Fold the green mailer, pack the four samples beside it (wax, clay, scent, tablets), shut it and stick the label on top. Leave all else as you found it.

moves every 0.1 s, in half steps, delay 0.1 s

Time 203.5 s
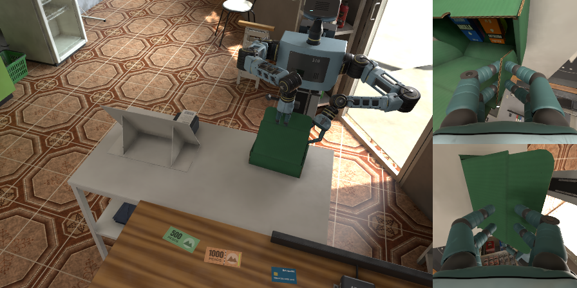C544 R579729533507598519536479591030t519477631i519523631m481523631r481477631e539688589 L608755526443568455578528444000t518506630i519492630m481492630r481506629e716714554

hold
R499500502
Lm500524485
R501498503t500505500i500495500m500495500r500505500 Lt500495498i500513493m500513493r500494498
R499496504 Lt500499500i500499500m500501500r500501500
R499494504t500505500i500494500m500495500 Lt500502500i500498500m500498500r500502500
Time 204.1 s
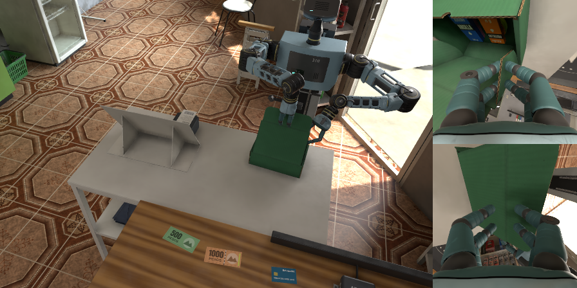C544 R581730533507598519536480591029t519478631i519523631m481522631r481477631e540688589 L608755526443568455578528444000t518506630i519492630m481492630r481506629e716714554

R501494506t500505500i500494500m500495500r500505500 Lt500505500i500496500m500496500r500505500
R501494506t500504500m500495500r500505500 L501496506502502501500t500513501i500490500m500490500r500512501
R500492507t500501500i500499500m500499500r500501500 L504488512501506503500t500528500i500478500m500476499r500525501
Rt500507497i500488496m500489496r500511496 L507478522505510503500t500533499i500475501m500475500r500527502
Rt500501500i500498500m500499500r500501500 L512470529511512502500t500520500
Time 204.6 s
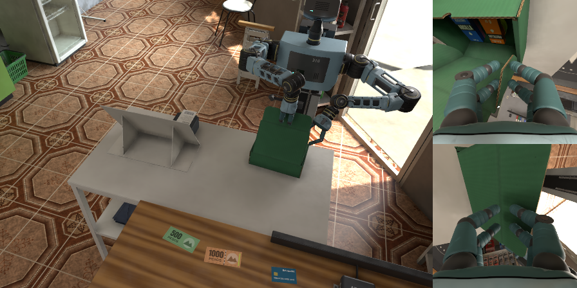C544 R581729533507598519536480591014t519485631i519515631m481515631r481484631e540688589 L609755527442568456577529444022t518520631i519481631m481481631r481517630e717714554

Rt500506498i500490496m500490496r500510497 L516466537519510501500t500507500
Rt500498502i500504502m500503502r500497502 L518462541526510501500t500499501r500505500
Rt500498501i500504501 L536468529532508500500
Rm500505502 L567476501537508496500
L576492469541506493500
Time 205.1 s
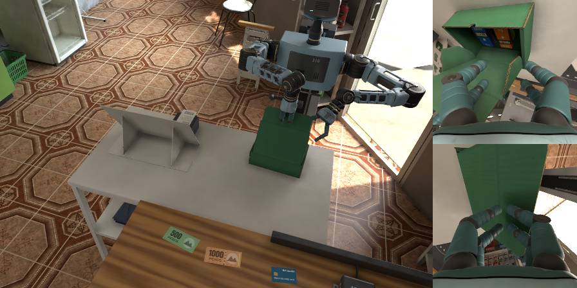C544 R581729534508598519536480591007t519487631i519511630m481511630r481488630e540688589 L612749533439573469573537443060t518539631i519462631m481462631r481537631e722710558

L560512446542504492500
L530532431543504490500
L504546423542502487500e449506451
L489552420543502486500
L486554421542500485500
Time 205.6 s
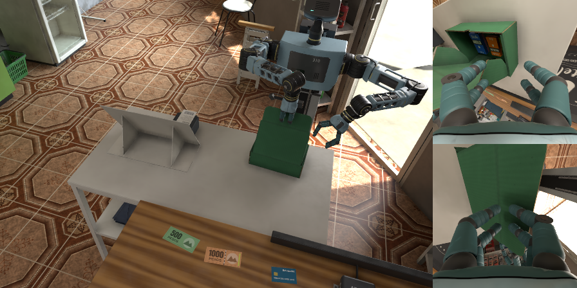C544 R581728534507598519536480591012t519486631i519514631m481514631r481486631e540688589 L623752524442581494574549453060t518539631i519462631m481462631r481537631e724709560

L483554426541500486500
L480556436535500487500
L471556457527500492500
L462558484
L464548503505498496500
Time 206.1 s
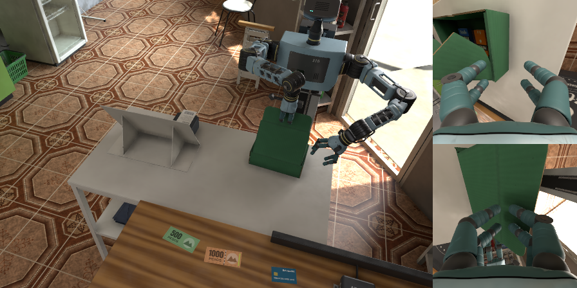C544 R581729534507598519536480591012t519486631i519514631m481514631r481486631e540688589 L619763509450584518578554467060t518539631i519462631m481462631r481537631e707713548

L474532509
hold
hold
hold
hold
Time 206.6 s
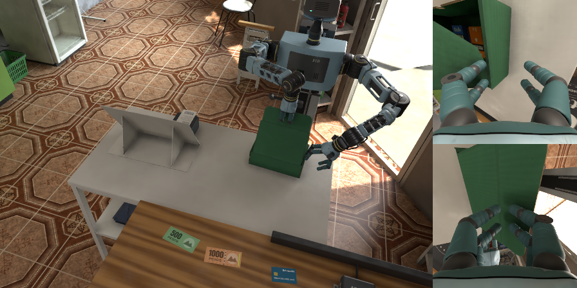C544 R581728534507598519536480591012t519486631i519514631m481514631r481486631e540688589 L615770509451585520579553469060t518539631i519462631m481462631r481537631e702716546

R500502507 L497506505
R501504513500502500500 L494514506500502500500
L494522506
R501504513 L495526504
R508514524489500505500
R515530542476500510500e453494526 L499510502
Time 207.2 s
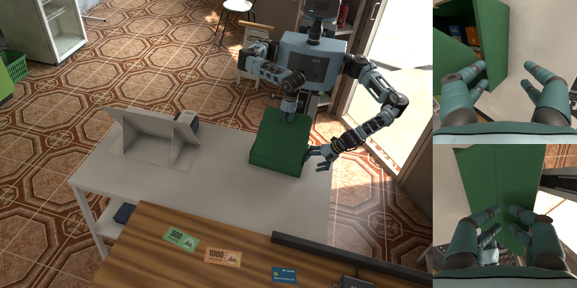C544 R581729535508598519537480591011t519486631i519513631m481513631r481486631e539688590 L614773510451585520578553468060t518539631i519462631m481462631r481537631e701717546

R521544558471500512500i500501501e443492534 Li500501500
R521556565472500510500m500501501e447498532
R521564562481500507500m500502501 Lm500502501
R520572557i500502501 L498504503i500503500
R519574551496500502500
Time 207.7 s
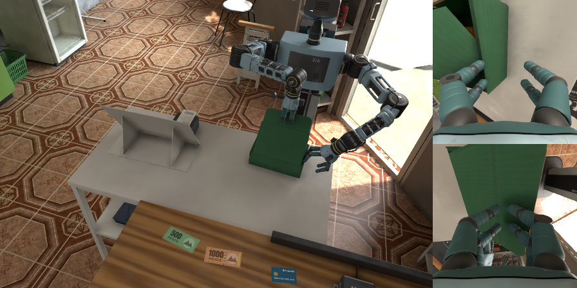C544 R585738544500600502538498593011t519486631i519513631m481513631r481486631e529687595 L614774510450584520578554468062t518539631i519460631m481461631r481537631e701718546

R514564541 Lm500503501
R501516513i500503501 Li500503500
R489458481501500498500m500503501 L498502503m500503500
R477416451511500495500 L498488503i500504500
R474400439520500492500i500502500m500501500e541472482 L497474498m500503500
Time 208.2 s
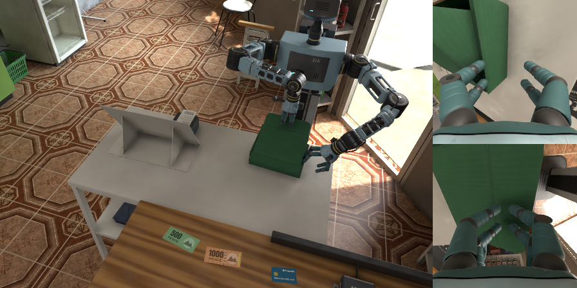C544 R587746549499600500538500593012t519486631i519514632m481514631r481486631e527691596 L614774510450584520578554468061t518539631i519461631m481461631r481537631e701718546

R475398444528500487500i500500499m500499500e554472474 L493466467
R484400463529500486500i500499499 L490466433499500497500i500499500m500501500
R502406504525500488500 L473478419493500488500m500499500
R518422546521500490500 L450494423490500476500
R531448583517500492500 L433504435483500467500e351470477
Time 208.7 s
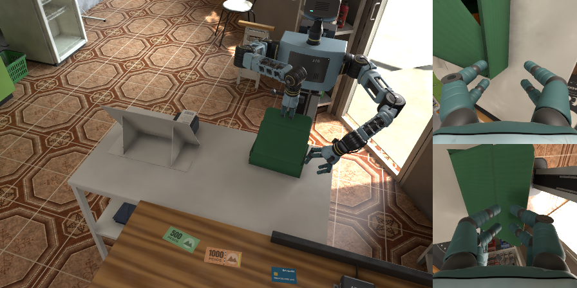C544 R584726540507598517537482591013t519486631i519515631m481514632r481486631e535685592 L613769501452585520579552468059t518539631i519463631m481463631r481538631e694716544

R536476601513500495500e473492518 L423508446482500462500
R527492581 L416512463482498466500
L410516483485498473500
R507500519 L402524514490498483500
L399528536
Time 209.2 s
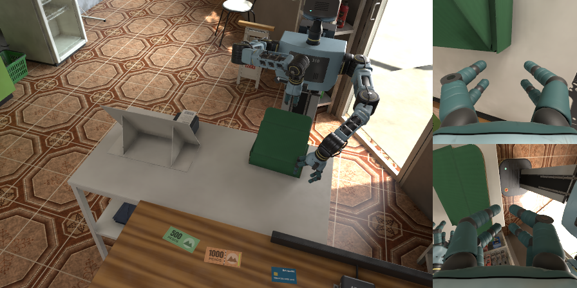C544 R589720555510596525537473589013t519486631i519515631m481514632r481486631e532683595 L598771490472595512588530464060t518539631i519463631m481463631r481538631e663711542

L399526553
L409516557498500499500
L437508544
L467502528
hold
